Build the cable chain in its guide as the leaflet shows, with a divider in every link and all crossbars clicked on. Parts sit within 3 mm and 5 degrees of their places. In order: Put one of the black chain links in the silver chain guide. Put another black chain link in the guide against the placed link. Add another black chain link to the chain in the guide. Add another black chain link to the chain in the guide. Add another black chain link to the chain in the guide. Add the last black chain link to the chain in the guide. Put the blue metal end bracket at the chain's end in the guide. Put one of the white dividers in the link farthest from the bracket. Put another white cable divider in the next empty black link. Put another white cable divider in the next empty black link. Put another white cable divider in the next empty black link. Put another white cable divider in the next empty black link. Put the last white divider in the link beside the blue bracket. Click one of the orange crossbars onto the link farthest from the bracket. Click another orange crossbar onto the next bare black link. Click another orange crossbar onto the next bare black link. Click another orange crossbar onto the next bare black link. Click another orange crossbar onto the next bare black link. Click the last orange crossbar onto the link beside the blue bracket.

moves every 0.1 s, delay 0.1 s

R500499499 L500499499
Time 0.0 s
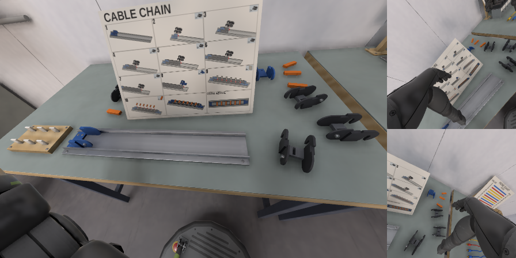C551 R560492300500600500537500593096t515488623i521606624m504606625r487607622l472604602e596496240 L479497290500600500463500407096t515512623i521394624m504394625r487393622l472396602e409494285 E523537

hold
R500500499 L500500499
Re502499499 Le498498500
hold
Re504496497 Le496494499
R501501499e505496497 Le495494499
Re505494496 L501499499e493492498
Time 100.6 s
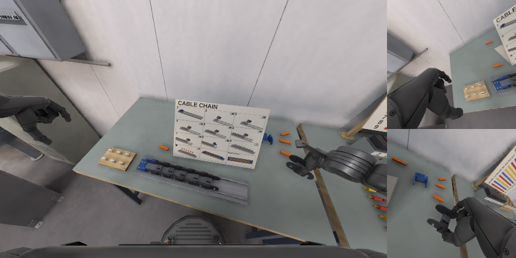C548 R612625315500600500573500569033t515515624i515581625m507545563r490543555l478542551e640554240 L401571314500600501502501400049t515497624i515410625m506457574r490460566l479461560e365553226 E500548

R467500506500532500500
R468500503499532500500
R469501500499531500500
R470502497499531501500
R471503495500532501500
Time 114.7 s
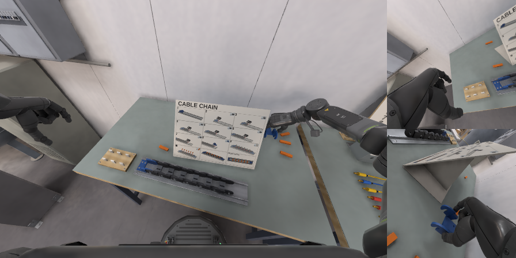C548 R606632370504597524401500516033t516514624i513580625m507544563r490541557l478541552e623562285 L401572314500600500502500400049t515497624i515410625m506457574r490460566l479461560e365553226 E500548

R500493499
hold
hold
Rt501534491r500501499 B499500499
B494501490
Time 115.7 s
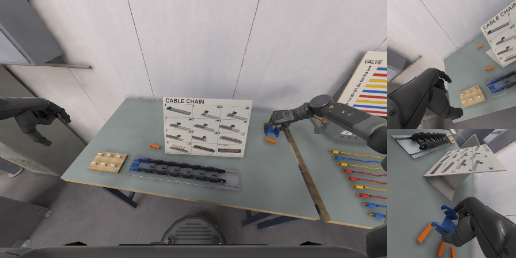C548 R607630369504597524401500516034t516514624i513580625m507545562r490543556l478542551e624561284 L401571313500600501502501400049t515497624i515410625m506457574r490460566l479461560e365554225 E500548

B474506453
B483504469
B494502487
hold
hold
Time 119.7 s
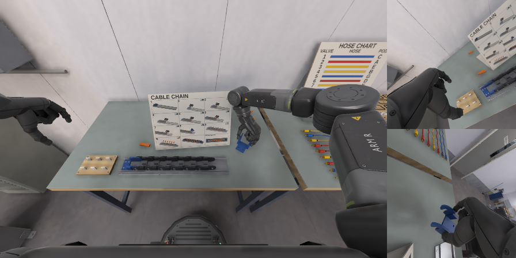C548 R563627346487597478588501452034t516514624i515580625m507545562r490543556l478542551e589549312 L401572313500600500502500400049t515497624i515410625m506457574r490460566l479461560e366553225 E500548

R485498492500468500500
R484498492500467501500
R485498491500467501500
R484498490500467500500
R484498491500467500500
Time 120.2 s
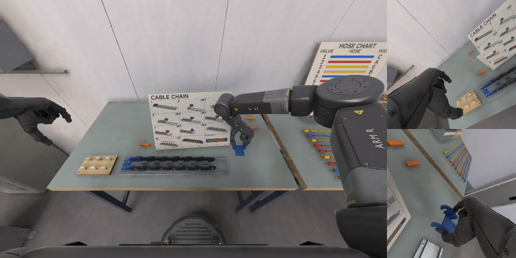C548 R555626342501597474600501509034t516514624i515580625m507545562r490543556l478542551e587544312 L401572313500600500502500400049t515497624i515410625m506457574r490460566l479461560e366553225 E500548

R483498491500467501500
R483498490500468501500
R483499489500467500500
R483500489500467500500
R482500489500467500500
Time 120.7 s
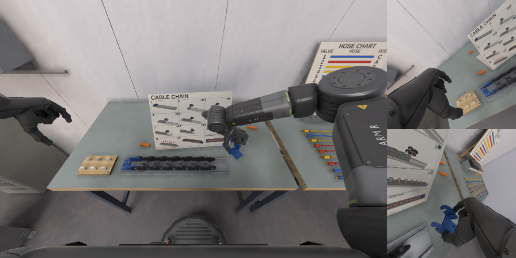C548 R546626337515597479577502564034t516514624i515580625m507545562r490543556l478542551e586540313 L401572313500600500502500400049t515497624i515410625m506457574r490460566l479461560e366553226 E500548

R481500489500467501500
R480501488500467501500
R480502488500469500500
R481504487500470500500
R482505488500472500500
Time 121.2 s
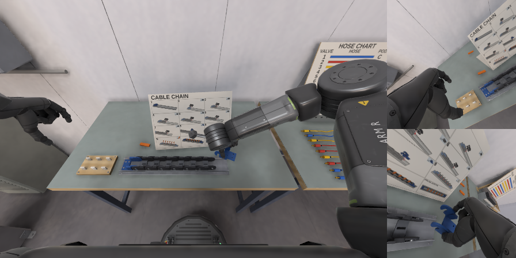C548 R536627331524597491530502595034t516514624i515580625m507545562r490543556l478542551e584538313 L401572314500600500502500400049t515497624i515410625m506457574r490460566l479461560e366553226 E500548

R484507490500476501500
R487509492499480501500
R492510494499485501500
R496509496500490500500
R499507498500495500500
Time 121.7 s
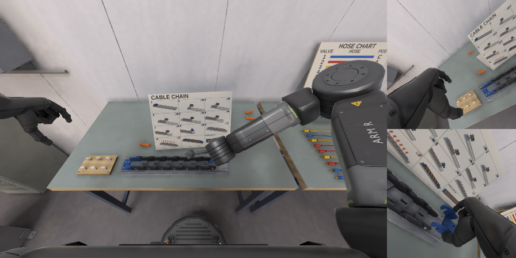C548 R530632328526597499497502600034t516514624i515580625m507545562r490543556l478542551e583539314 L401572314500600500502500400049t515497624i515410625m506457574r490460566l479461560e366553226 E500548

R500505499500497500500
R501503500
hold
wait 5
R502500500
hold
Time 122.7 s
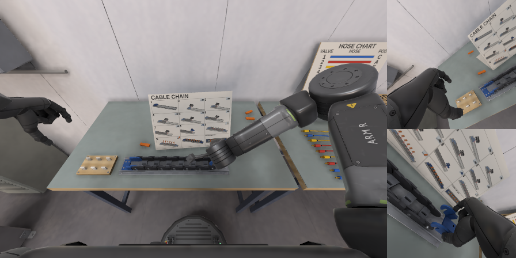C548 R530634328526597499494502600034t516514624i515580625m507545562r490543556l478542551e583540314 L401572314500600500502500400049t515497624i515410625m506457574r490460566l479461560e366553226 E500548

hold
hold
R502502500501501501500
R503506499502502501500
R503510499502502501500
R501511500
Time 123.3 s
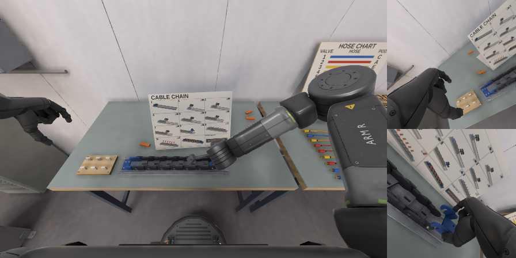C548 R531636328525597500496501600034t516514624i515580625m507545562r490543556l478542551e583543314 L401572314500600500502500400049t515497624i515410625m506457574r490460566l479461560e366553226 E500548

R501512500
R501512500
R501512499
R501512499
R501511500
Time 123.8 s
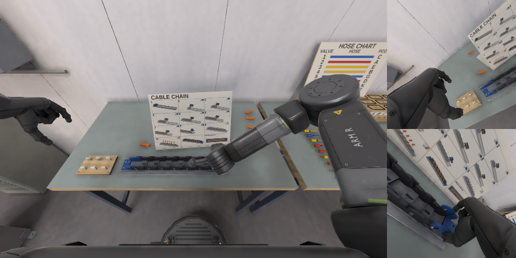C548 R531643328525597500496500600034t516514624i515580625m507545562r490543556l478542551e581548315 L401572313500600500502500400049t515497624i515410625m506457574r490460566l479461560e366553226 E500548

R501510500
R501508500
R501506500t501534491
hold
hold
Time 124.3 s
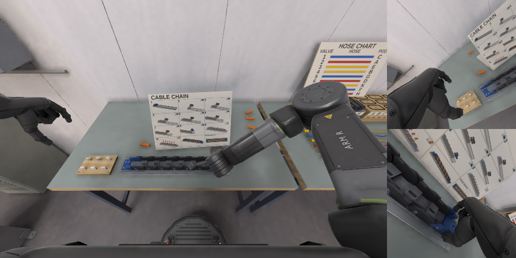C548 R531647328525597501496500600034t516514624i515580625m507545562r490543556l478542551e580551315 L401572313500600500502500400049t515497624i515410625m506457574r490460566l479461560e366553226 E500548

hold
R501501500t502526495i503474495 Lt500498500i500502500
Rt501509499i501491499 Lt500492500i500508500
R501500500t500499500i500501500 Lt500489500i500512500
Rt500499500i500501500 Lt500489500i500512500
Rt500499500i500502500 Lt500490500i500512500
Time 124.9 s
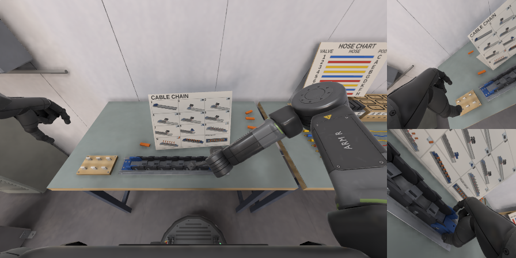C548 R531647328525597501497500600037t515512624i515582625m507545562r490543556l478542551e580551315 L401572314500600501502501400033t515487625i515421626m506457574r490460566l479461560e366553226 E500548

Rt500498500i500502500 Lt500491500i500505500
Rt500494500i500505500m500499502r500499501l500499501 Lt500497500
Rt500489500i500510500m500499505r500499502 Lt501494499i501509498m500500499r500500499l500500499
Rt500492500i500507500m500499506r500498506l501498505 Lt500499500i500502500m500499500r499500500l501500500
Rt500497500i500503500m500500506r500499505l501499504 Lt500496499i500505499r500500499
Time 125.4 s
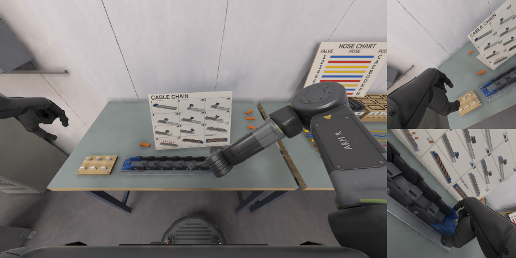C548 R531648328525597501496500600050t515502624i515591625m507544567r490541558l478541552e580551315 L401572314500600500502500400019t515478624i516432625m506457574r490460566l479461559e366553226 E500548

Rm500500506l501499506 Lt501487497i501511497m500500498r500499498l500499498
Rm500500505r500498503 Lt500499500i500498500m500500501r501500500l500500501
R501497499r500498503l500499504 L501500500t500503501i499495501m500500501r500500501l500500501
R501490499m500500502r500499503l500500502 L500506502500503500500t499507502
R501482500l500500501 L499514504500506500500
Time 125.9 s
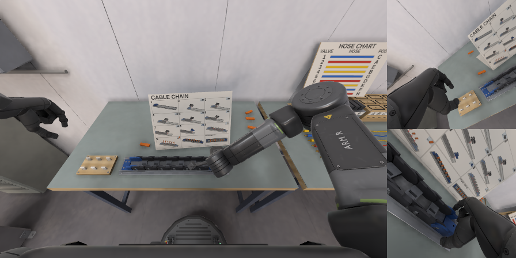C548 R531647328525597501496500600050t515503624i515591625m507544573r490539564l479539559e580551315 L401572314500600501501501400018t515476624i516430625m506456574r490460566l479461560e366553226 E500548

R503471500r500501501 L498522506500511500500
R508461498500501501500r500501501 L497528508500515500500
R519452496500501502500 L497534510500521500500
R530449494500500503500e550468472 L497538511501525500500
R539449493500500504500e563476460 L497538511501528500500
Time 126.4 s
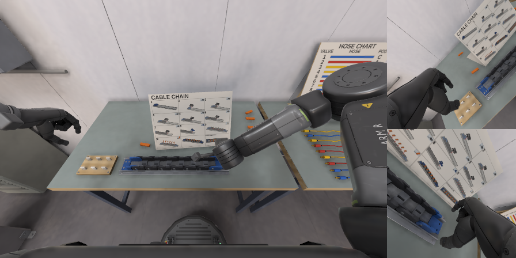C548 R536628327523597501497500600050t515503624i515591625m507544574r490540566l478539559e588539312 L399587318500600500474500403020t515478625i515429625m506456575r490460566l479461560e366554223 E500548

R543452492499500504500e568487450 L497536511501529500500
R546453492499501505500e568494439 L496535511500530500500
R547456492500501505500 L496535511500530501500
R548456492500500505500 L495535510501530501500
R548456492500500505500 L495535510501530500500
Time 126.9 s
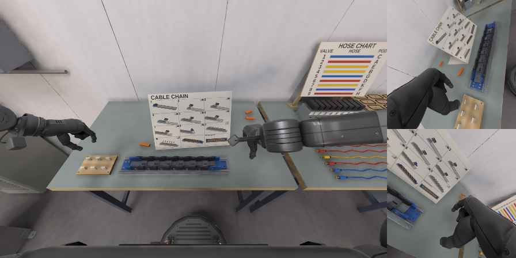C548 R560602323514599501498500600050t515503624i515591625m507544574r490540566l478539559e628532276 L396608324500600500426500433020t515478625i515429625m506456575r490460566l479461560e365553235 E500548

R548457491500501505500 L496535510500529500500
R548458491499501505500 L497536511500529500500
R549458492499500505500 L496536511501527501500
R549459493500500504500 L496535511501524501500
R547463493500501503500 L497533509500520501500e510505537
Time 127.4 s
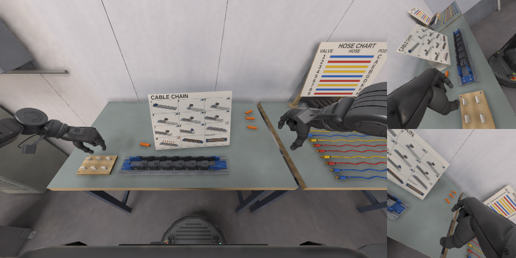C548 R582582319505600501498500600050t515503624i515591625m507544574r490540566l478539559e639546247 L394625329500600500404500472020t515478625i515429625m506456575r490460566l479461560e366554251 E500548

R544469493499501503500 L498529508500517500500e511506532
R538478494499500502500 L497522506501512500500
R531488495499500501500e499517490 L498518503500508500500
R520499496 L499511502
R510505498 L500506501500501501500
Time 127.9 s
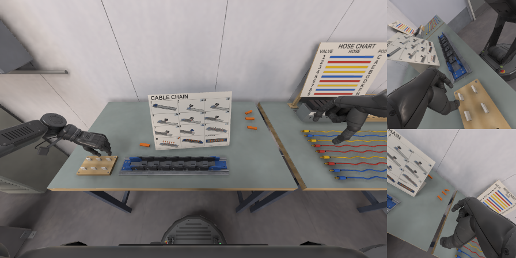C548 R601570316500600500499500600050t515503624i515591625m507544574r490540566l478539559e640558235 L392638332501600500400501495020t515478625i515429625m506456575r490460566l479461560e371558265 E500548

R504505499500500500500 L500502500
hold
L500500500
L500500500
L500500500
hold
R500499500
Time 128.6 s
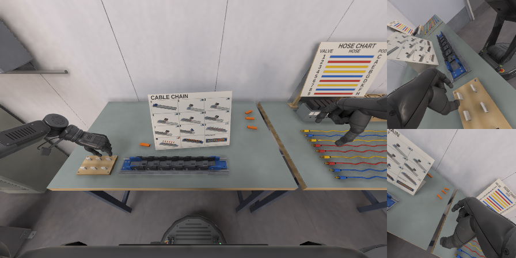C548 R602572316500600500499500600050t515503624i515591625m507544574r490540566l478539559e640561233 L392639332500600500400500495020t515478625i515429625m506456575r490460566l479461560e371559266 E500548

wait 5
R499500500
hold
hold
hold
L499504500500501499500
L499509500
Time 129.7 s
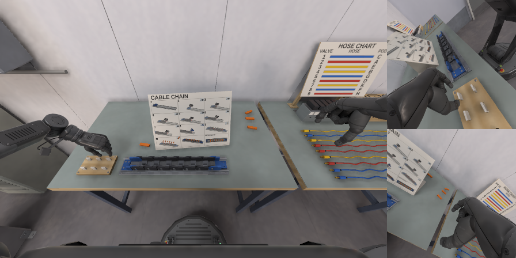C548 R602572316500600500499500600050t515503624i515591625m507544574r490540566l478539559e640561233 L392640332500600500400500495020t515478625i515429625m506456575r490460566l479461560e371559266 E500548

L499513500
L499512500
L500511500
L500508500
L500506500
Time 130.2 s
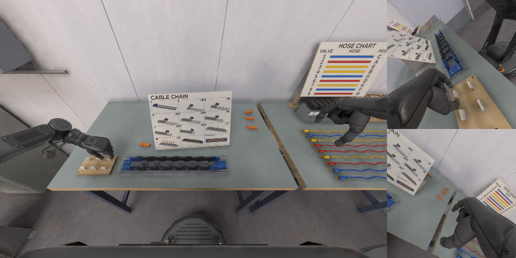C548 R602572316500600500499500600050t515503624i515591625m507544574r490540566l478539559e640561233 L392646332501600500400501496020t515478625i515429625m506456575r490460566l479461560e373562268 E500548

L501503500
hold
hold
hold
Lt500493500i500504500
L499499500
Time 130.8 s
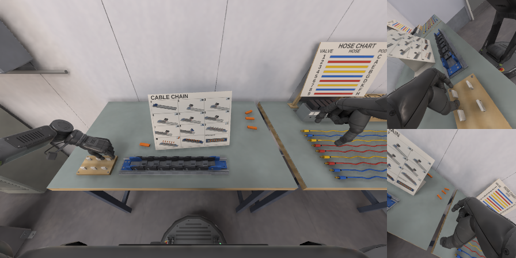C548 R602572316500600500499500600050t515503624i515591625m507544574r490540566l478539559e640561233 L392647332501600500400501496019t515477625i515429625m506456575r490460566l479461560e373563269 E500548

Li500504500
Lt500495500i500504500
Lt500495500i500504500
Li500504500
Lt500495500i500504500
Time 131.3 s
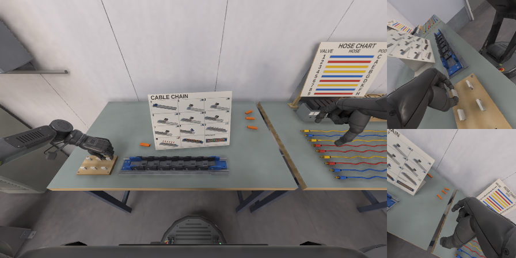C548 R602572316500600500499500600050t515503624i515591625m507544574r490540566l478539559e640561233 L392647332501600500400501496007t515468625i515435626m506456575r490460566l479461560e373563269 E500548

Lt500497499i500503499
Lt501492497i501508498m500500498r500500498l500500498
Lt501487495i502513496m500500497r500500497l501500497
L500497500t501486495i502513496
L500493500t501486496i502514496m500500497r500500497l501499497
L500488500m500500497r500500497e498492497
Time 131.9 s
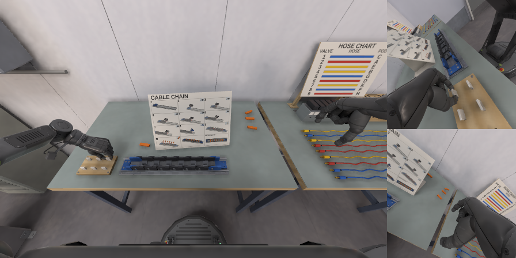C548 R602572316500600500499500600050t515503624i515591625m507544574r490540566l478539559e640561233 L392646332501600500400501496005t515466624i515436625m506456572r490460563l479461557e373563268 E500548

L501485500m500500497l500500498e497491495
L500484500m500500497r500500497l500500498e497493494
R501499500 L500485499500500500500e497495494
L500483500m500500497r500499497l500499498e498492496
L500483500
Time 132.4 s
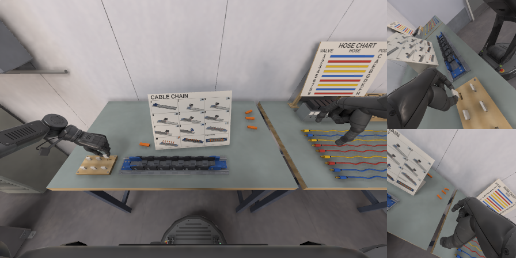C548 R602572316500600500499500600050t515503624i515591625m507544574r490540566l478539559e640561234 L392638332501600500400501496005t515466624i515437625m507456567r490460559l479460554e371558266 E500548

L500486501m500500497r500499498l500499498
L500492500
Lm500500497r499499498
L500498500
hold
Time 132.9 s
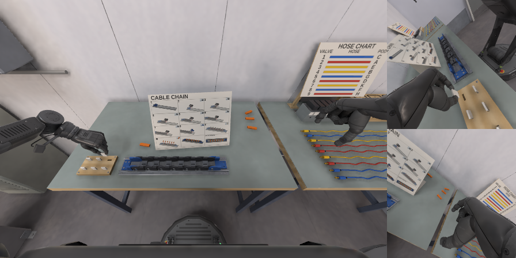C548 R602572316500600500499500600050t515503624i515591625m507544574r490540566l478539559e640561233 L392635332501600500400501496005t515466624i515437625m507456563r490458556l478459552e371557265 E500548

Lm500499499r500498499l500499499
hold
L505498500
L513497499499500501500
L525494498497500502500
L535492497494501503500
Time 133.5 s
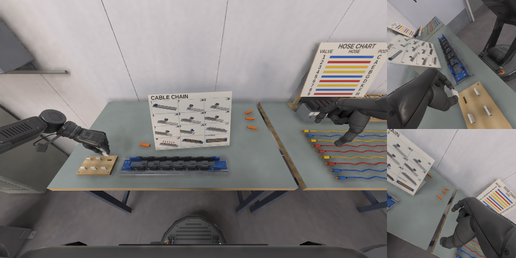C548 R602572316500600500499500600050t515503624i515591625m507544574r490540566l478539559e640561233 L397634332499600498400499496006t515466624i515437625m507455562r490457555l478458551e371557265 E500548

L547491497491501504500
L556490497489501505500e511492525
L559491497488501506500
L558492497488501507500
L552498496489501506500
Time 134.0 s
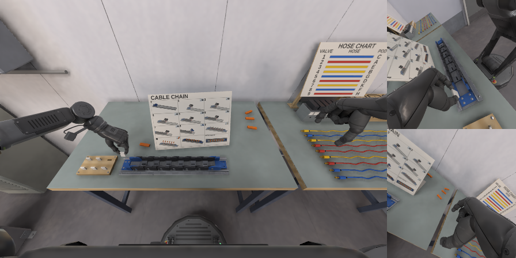C548 R602572316500600500499500600050t515503624i515591625m507544574r490540566l478539559e640561233 L421629330491598482400490499006t515466624i515437625m507455562r490457555l478458551e374554274 E500548

L544503496491500504500
L532508497494500503500e516501521
L520511498496500502500e513501516
L510511499
L503509499
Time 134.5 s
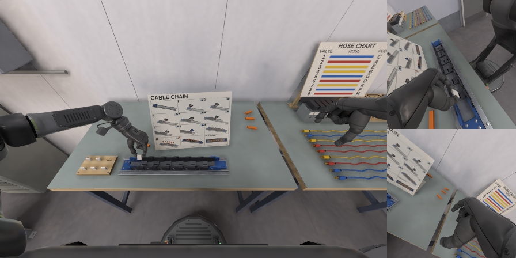C548 R602572316500600500499500600050t515503624i515591625m507544574r490540566l478539559e639561233 L439633328484594469401484501006t515466624i515437625m507455562r490457555l478458551e384555288 E500548

L500505500
L499502500
hold
L500500499
hold
L499500500
hold
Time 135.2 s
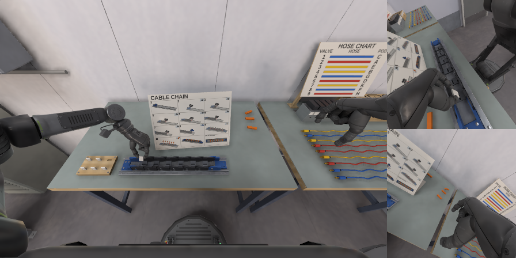C548 R602572316500600500499500600050t515503624i515591625m507544574r490540566l478539559e639561233 L439635328484594469401484501006t515466624i515437625m507455562r490457555l478458551e384556288 E500548

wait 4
L499499499
hold
hold
L499500500
hold
hold
L499506499501500500500
L498513499502500500500
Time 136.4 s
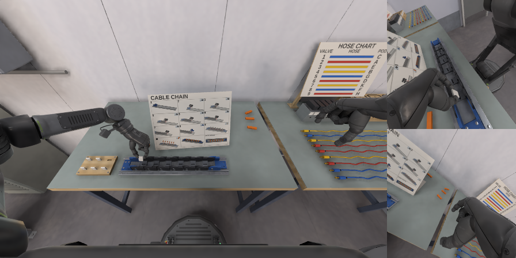C548 R602572316500600500499500600050t515503624i515591625m507544574r490540566l478539559e639561233 L439636329484594470401484501006t515466624i515437625m507455562r490457555l478458551e384556288 E500548

L498516499
L499516500
R499499500 L500513500
L500509499
L500505500
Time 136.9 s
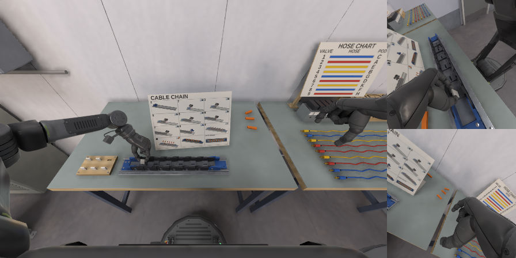C548 R602572316500600500499500600050t515503624i515591625m507544574r490540566l478539559e640561233 L438643328484594471401484501006t515466624i515437625m507455562r490457555l478458551e385560288 E500548

L500503501
L500502501
L501502501501500500500
L502502501502500500500
L502501499505500500500
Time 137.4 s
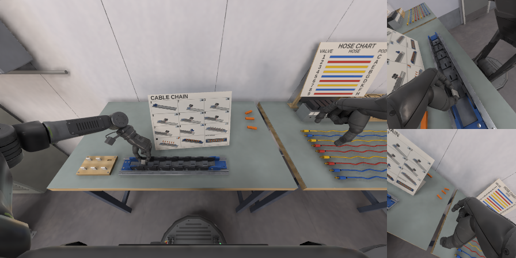C548 R602572316500600500499500600050t515503624i515591625m507544574r490540566l478539559e640561233 L439645329484595472401484500006t515466624i515437625m507455562r490457555l478458551e386561289 E500548

L500500496511500499500e489492489
L499500493516500498500e482492480
L497500491518499493500e477499470
L495500491517499488500
L494502494510499488500
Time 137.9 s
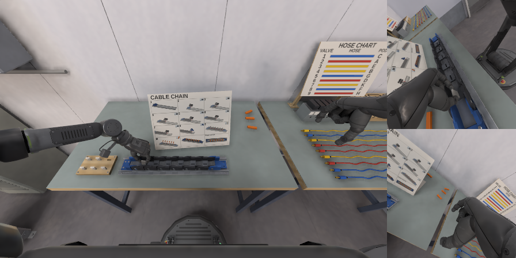C548 R602572316500600500499500600050t515503624i515591625m507544574r490540566l478539559e639561234 L439645327490599494401490497006t515467624i515437625m507455562r490457555l478458551e379559281 E500548

L495504498504500491500
hold
L499501501500500498500
hold
hold
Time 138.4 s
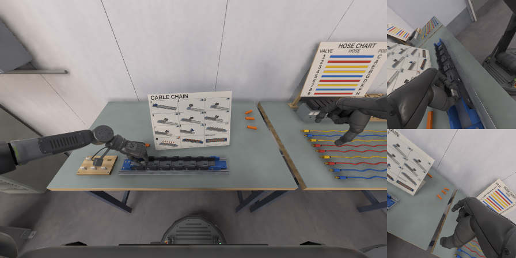C548 R602572316500600500499500600050t515503624i515591625m507544574r490540566l478539559e640561233 L438647327501600501400501496006t515467624i515437625m507455562r490457555l478458551e375561273 E500548

hold
Lt500493498i501507498
Lt500501500i500501500
Li500499500
Lt500501500i500498500
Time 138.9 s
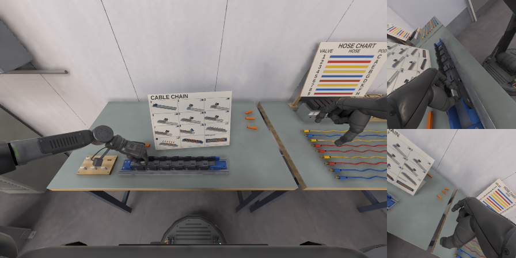C548 R602572316500600500499500600050t515503624i515591625m507544574r490540566l478539559e640561234 L438647327501600501400501496008t515468625i515435625m507455562r490457555l478458551e375562273 E500548

Lt500502500i500498500
Lt500503500i500497500
Lt500509500i500493500m500501504r500502504l500501503
Li500495500m500501506
Lr500502507l501502506
Lm499500506r500500504l501501503
